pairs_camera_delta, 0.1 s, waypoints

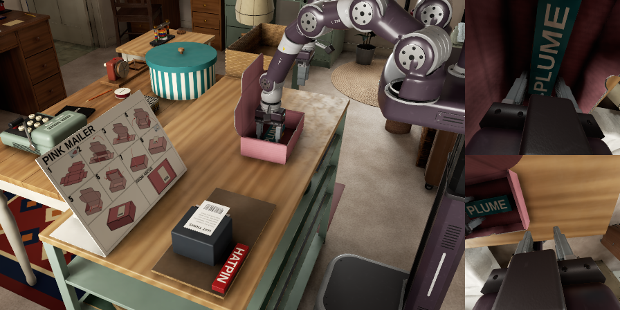R 261 -282 1577, -1 83 56, 36 -53 77, 44. L 128 -56 1502, 0 83 56, 93 21 -31, 58. Base. Camera 1689, 0 -83 -56

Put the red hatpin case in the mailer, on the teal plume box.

R: position x=+0 y=+0 z=+0 rotation rx=+0.1 ry=+0.0 rz=+0.0 | L: position x=+0 y=-28 z=-31 rotation rx=-0.2 ry=-0.5 rz=-0.7 | base forward=+1 left=+0 turn_left=+0.0
